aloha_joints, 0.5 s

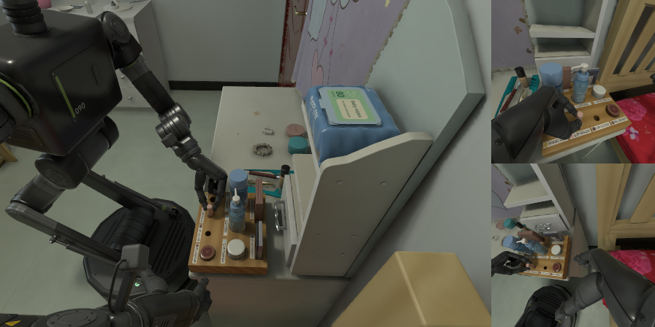R joints 103 77 -105 88 -53 66 -158, 445 -351 164, -41 67 -62, 87 7 -49, 96, tips 15 -12 123, 21 106 124, 4 106 125, -13 107 122, -28 104 102. L joints 31 4 -53 111 0 -77 84, 439 -128 74, 10 -64 -76, -98 -17 1, 1, tips 17 -34 124, 17 -55 126, 6 -45 63, -10 -43 56, -22 -42 52. Torso joints 234. Base. Camera 608 -510 639, -14 69 -71, 98 20 0
[0.549, 0.064, -0.930, 1.946, 0.004, -1.337, 1.470, 0.01, 0.017, -0.034, 0.124, 0.017, -0.055, 0.126, 0.006, -0.045, 0.063, -0.010, -0.043, 0.056, -0.022, -0.042, 0.052, 1.806, 1.339, -1.839, 1.544, -0.917, 1.150, -2.760, 1.00, 0.015, -0.012, 0.123, 0.021, 0.106, 0.124, 0.004, 0.106, 0.125, -0.013, 0.107, 0.122, -0.028, 0.104, 0.102, 0.234, 0.000, 0.000, 0.000]

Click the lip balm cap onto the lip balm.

[0.556, 0.057, -0.926, 1.951, 0.009, -1.362, 1.465, 0.00, 0.016, -0.049, 0.119, 0.019, -0.040, 0.120, 0.006, -0.045, 0.063, -0.010, -0.043, 0.056, -0.022, -0.042, 0.051, 1.807, 1.340, -1.838, 1.544, -0.918, 1.151, -2.759, 1.00, 0.015, -0.012, 0.123, 0.021, 0.106, 0.124, 0.004, 0.106, 0.125, -0.013, 0.107, 0.122, -0.028, 0.104, 0.102, 0.233, 0.000, 0.000, 0.000]
